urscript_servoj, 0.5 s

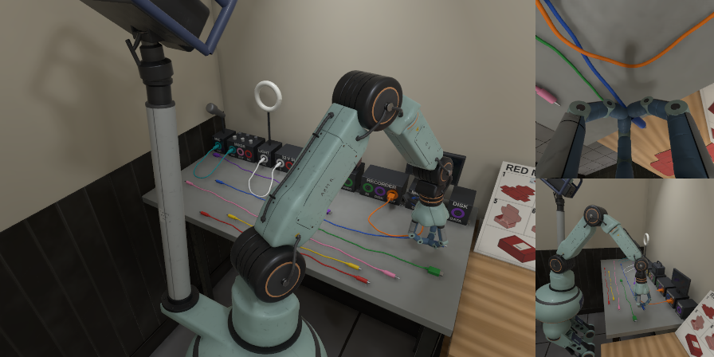R joints 27 29 103 -7 37 44, 424 -265 59, 0 -16 -99, 42 -90 14, 0, tips 0 -4 130, 9 7 131, -7 4 130. Torso joints 269. Base. Camera -437 -279 786, 70 46 -54, 52 -85 -4
servoj([0.4726, 0.4994, 1.8016, -0.1278, 0.6451, 0.7699])
rq_move(255)
set_thumb([0.000, -0.004, 0.130])
set_index([0.009, 0.007, 0.131])
set_middle([-0.007, 0.004, 0.130])
set_torso([0.269])
set_base([0.000, 0.000, 0.0000])

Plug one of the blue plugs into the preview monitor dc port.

servoj([0.4767, 0.4472, 1.7871, -0.1162, 0.7132, 0.7524])
rq_move(237)
set_thumb([0.000, 0.011, 0.118])
set_index([-0.012, -0.007, 0.110])
set_middle([0.013, -0.007, 0.111])
set_base([0.000, 0.000, -0.0002])
